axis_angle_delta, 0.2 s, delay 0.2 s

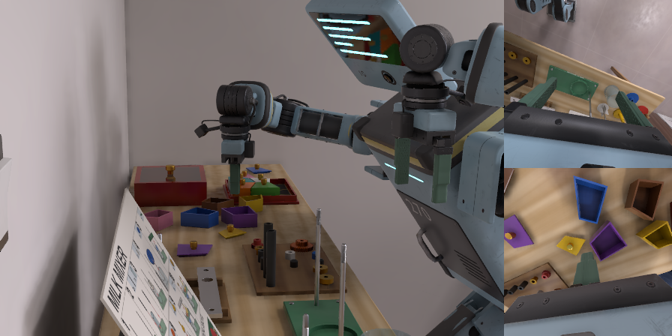R 467 -293 100, -1 0 -100, -39 -92 1, 0. L 345 365 258, 0 0 -100, 0 100 0, 110. Base. Camera 902 1390 537, -27 -94 -22, -96 27 1

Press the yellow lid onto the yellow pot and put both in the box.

right position: 1.4 2.5 -2.1; rotation: 0.19 -0.04 -0.98 1.8; gripper: 3.0
left position: 0.0 0.0 0.0
base: 0.0 0.0 0.0
